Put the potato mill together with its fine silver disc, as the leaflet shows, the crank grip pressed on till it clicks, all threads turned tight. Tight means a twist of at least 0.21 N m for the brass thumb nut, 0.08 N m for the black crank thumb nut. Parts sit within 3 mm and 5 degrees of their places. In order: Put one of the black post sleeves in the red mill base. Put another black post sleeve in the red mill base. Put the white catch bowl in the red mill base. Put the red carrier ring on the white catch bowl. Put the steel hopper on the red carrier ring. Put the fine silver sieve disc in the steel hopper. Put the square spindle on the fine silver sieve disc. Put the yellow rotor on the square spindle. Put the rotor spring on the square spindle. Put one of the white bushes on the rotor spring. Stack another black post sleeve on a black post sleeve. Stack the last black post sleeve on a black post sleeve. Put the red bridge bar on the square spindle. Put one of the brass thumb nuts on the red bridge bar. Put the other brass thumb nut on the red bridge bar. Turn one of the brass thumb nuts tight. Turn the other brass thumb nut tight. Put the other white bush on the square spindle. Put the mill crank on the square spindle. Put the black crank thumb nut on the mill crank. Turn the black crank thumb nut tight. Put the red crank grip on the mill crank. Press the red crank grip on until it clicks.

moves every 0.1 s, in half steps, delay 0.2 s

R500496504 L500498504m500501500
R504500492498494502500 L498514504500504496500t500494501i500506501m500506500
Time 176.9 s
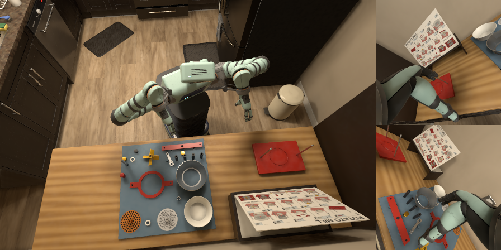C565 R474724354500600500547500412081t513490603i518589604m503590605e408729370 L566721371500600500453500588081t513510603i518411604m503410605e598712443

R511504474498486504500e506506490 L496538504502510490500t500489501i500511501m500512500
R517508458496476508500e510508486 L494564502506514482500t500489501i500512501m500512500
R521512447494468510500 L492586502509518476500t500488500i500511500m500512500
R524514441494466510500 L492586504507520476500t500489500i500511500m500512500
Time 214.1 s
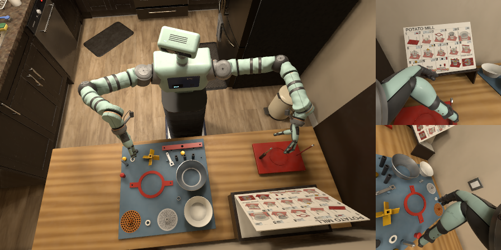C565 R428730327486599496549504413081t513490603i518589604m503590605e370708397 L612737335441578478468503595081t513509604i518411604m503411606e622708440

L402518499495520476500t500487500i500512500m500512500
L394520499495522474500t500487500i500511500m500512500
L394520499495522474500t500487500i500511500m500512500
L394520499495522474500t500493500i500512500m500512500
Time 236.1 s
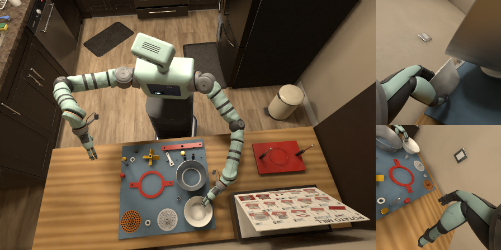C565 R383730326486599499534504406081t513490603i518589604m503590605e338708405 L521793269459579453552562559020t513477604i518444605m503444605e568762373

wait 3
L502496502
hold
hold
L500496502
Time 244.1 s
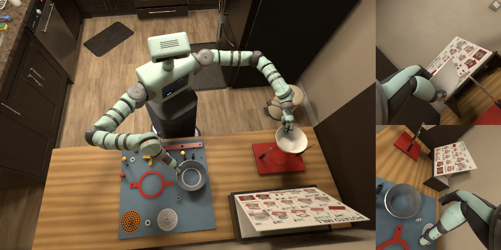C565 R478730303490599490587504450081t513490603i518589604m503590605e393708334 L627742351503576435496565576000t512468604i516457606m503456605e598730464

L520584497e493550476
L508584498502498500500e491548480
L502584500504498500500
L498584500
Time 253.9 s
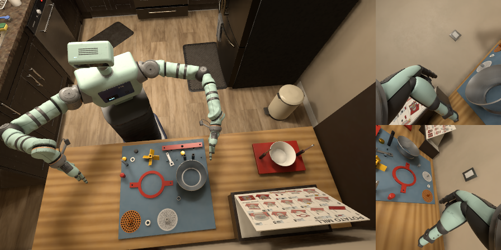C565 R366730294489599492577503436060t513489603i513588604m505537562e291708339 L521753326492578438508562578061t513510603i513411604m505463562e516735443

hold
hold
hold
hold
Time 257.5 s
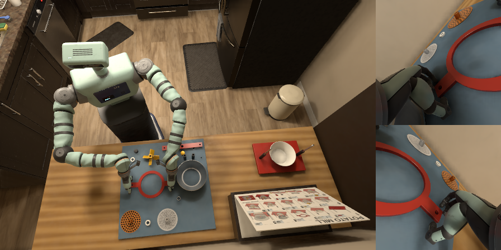C565 R415800293500600500505500400026t513513590i513566591m505537562e340741324 L473799296500600500495500600026t513488591i513434591m505463562e484732389

hold
Rt500499501
hold
L498498502
L498500502
Ri499501501
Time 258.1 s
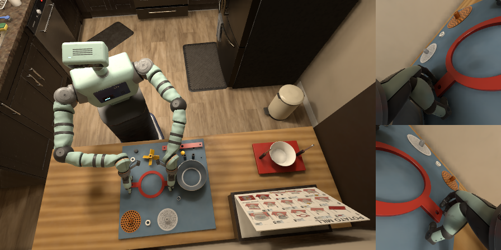C565 R415800293500600500505500400027t513512591i513566591m505537562e340741324 L473799296500600500495500600027t513488591i513434591m505463562e484732389

Li500499501
R498500502
hold
R498500502
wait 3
Rt499499500
hold
Rt500502500i500498501 Lt500498500i500501501
Rt501505500i501495500 Lt500495500i500505501
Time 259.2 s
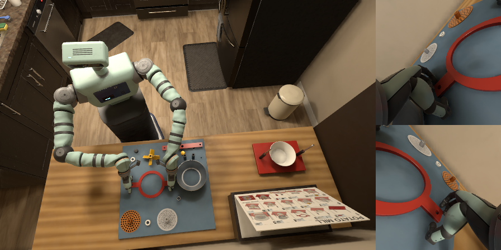C565 R415800293500600499505499400027t513512591i513566591m505537562e340742324 L473799296500600500495500600027t513488591i513434591m505463562e484732389

Lt501495500
Ri501495500 Li501505500
Ri500495500 Li501505500
Rt500501500i500495500 Li501505500
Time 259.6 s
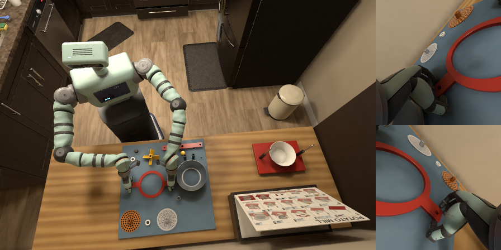C565 R415800293500600499505499400020t513516591i514562591m505537562e340742324 L473799296500600500495500600019t514483591i514438591m505463562e484732389

Rt500496500 Lt499504500i500505500
Ri501496501 Li500505501
Ri501496501 Li500505501
Ri501496500 Li501505500
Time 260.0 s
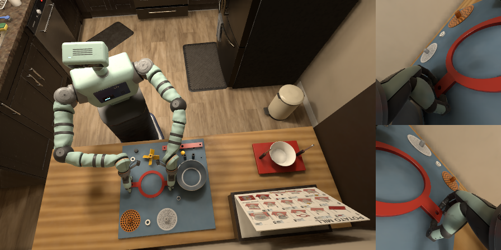C565 R415800293500600500505500400020t514514590i515557591m505537562e340742324 L473800296500600500495500600019t513486591i514444591m505463562e484732389

Ri500495500 Li501505500
Ri500495500 Li501505500
Lt500499500i499500500
Rt500501500i500499500 Lt500496499i500501499m500500499
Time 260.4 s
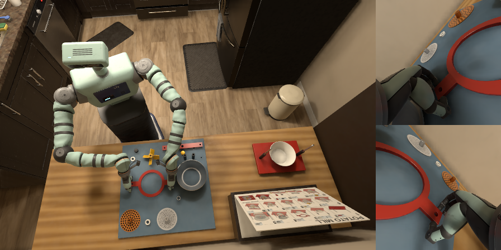C565 R415800293500600500505500400019t513513590i515552591m505537562e340742324 L473800296500600500495500600018t513487591i515448591m505463562e484732389

Rt500504500i500499499m500500499 Lt500494499i500503498m500500497
Rt500507499i501496498m500500497 Lt501494499i501505498
R500496502 L500496502m500500497
R498486500t500506499i501493498m500500497 L500486502m500500497
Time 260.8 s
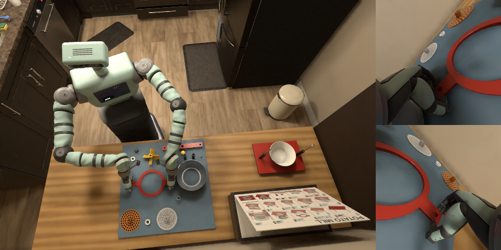C565 R415800293500600500505500400016t513516591i515552591m505537561e340742324 L473800296500600500495500600016t513483591i515447591m505463560e484732389

R498468500i501492497m500500497 L498470502t500497498
R500442502t500504498 L498442504m500500497
R500424506m500500497 L500420506
R512412512 L512412512
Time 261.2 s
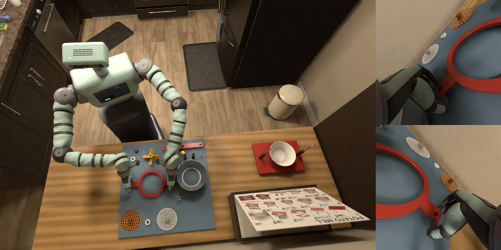C565 R415794293500600500505500400015t513518592i514554593m505537557e339738323 L474793296500600500495500600015t514483591i515446592m505463557e486729390

R526410519 L525410521m500500498
R539412523m500500498e540450505 L539412527500498500500e523456527
R547416527e548450509 L547420531e523458531
R549420529500498500500e552454511 L549420533m500499498
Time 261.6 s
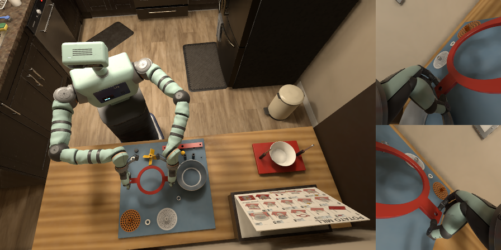C565 R420775296500600500505500400015t514518591i514554593m505537555e344728323 L479775299501600500494500600015t514482591i515446592m505463554e491718395

R549422531m500501498 L549420533500498500500
R549420531 L547420533
R547418529 L547418533
R547420529500498498500 L545420533500498500500
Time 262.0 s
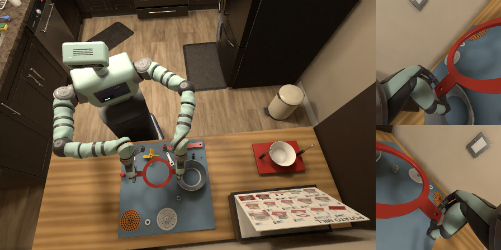C565 R432758302500600500506500400015t514518591i514554593m505538553e355717326 L490758306501600500493500600015t514482591i515446592m505462553e496710403

R545424529 L545424531
R537436525500498500500 L537436527
R528450519 L525450521
R514470510 L512470510
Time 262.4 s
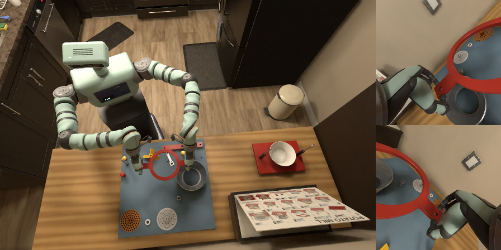C565 R442742308500600500508500400015t514518591i514554593m505538553e365708332 L500742313500600499493501600015t514482591i515446592m505462552e499705410

L500488502
hold
hold
hold
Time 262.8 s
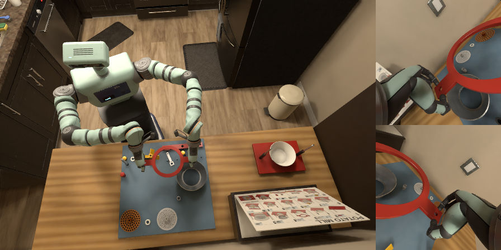C565 R444739309500600500508500400015t514518591i514554593m505538553e367706334 L503739314500600500492500600015t514482591i515446592m505462552e499704410

hold
L496494504
hold
Lt499498499i501507496
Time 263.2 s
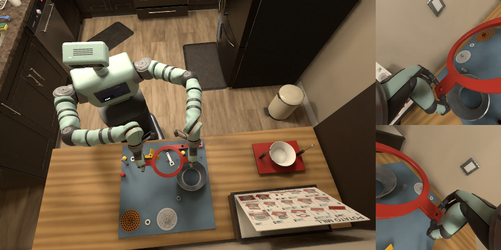C565 R444739309500600500508500400015t514518591i514554593m505538553e367706334 L503739314500600500492500600015t514482591i515446592m505462552e499704411

L494496502
hold
hold
B500501500
B502505500
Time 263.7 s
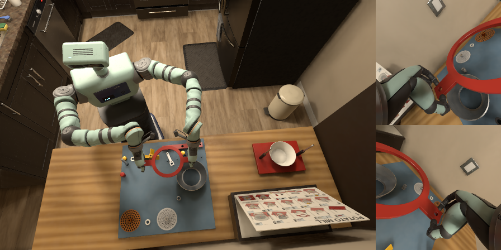C565 R444739309500600500508500400015t514518591i514554593m505538553e367706334 L502739314500600500492500600016t513483591i515446592m505462552e499704411

B504512500
B505519500
B507525500
B509531500
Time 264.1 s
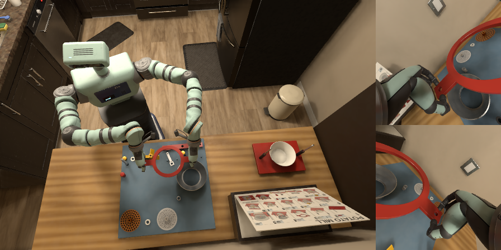C565 R447739309501600500508500400015t514518591i514554593m505538553e372706335 L505738314501600500492500600016t513483591i515446592m505462552e504704411

B511536499
B513542499
B514547500
B515552500
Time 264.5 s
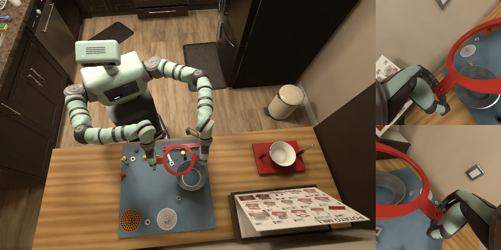C565 R462739312500600500508500400015t514518591i514554593m505538553e388706337 L520739316500600500492500600016t513483591i515446592m505462552e520704413

B517555500
B518559500
B519562499
B519565499
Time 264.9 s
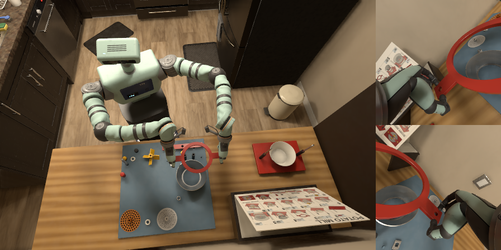C565 R487739315500600500508500400015t514518591i514554593m505538553e414706341 L545739320500600500492500600016t513483591i515446592m505462552e545704417

B520567500
B520568500
B520568499
B521568499
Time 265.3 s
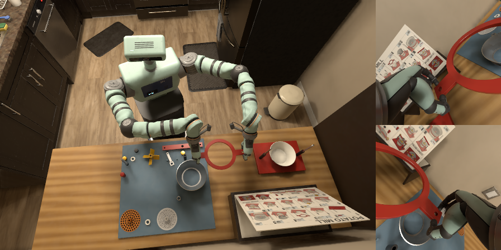C565 R521739320500600500508500400015t514518591i514554593m505538553e444706346 L579739325500600500493500600016t513483591i515446592m505462552e576704422

Rt499503498i502491495 B521567500
B520566500
B519564499
L494494502500500500500 B518561499
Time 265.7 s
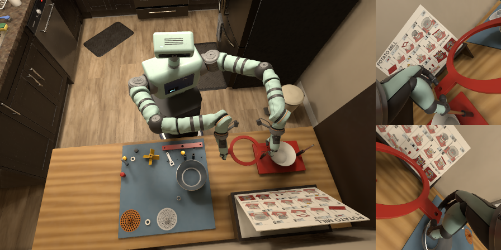C565 R548739324500600500507500400015t513518592i515554593m505538553e474706350 L606739329500600500493500600016t513483591i515446592m505462552e607704426

B517559500
B516555500
B515550500
B514546500
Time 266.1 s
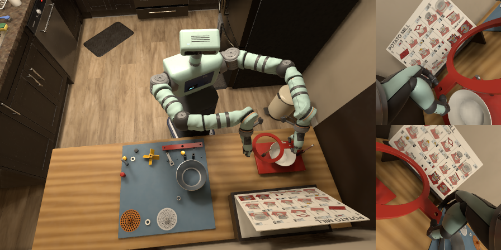C565 R578739329500600500507500400015t513518592i515554592m505538553e501706354 L636739333500600500493500600016t513483591i515446592m505462552e634704430

B512541500
B511535500
L494494504 B509529499
B507523499
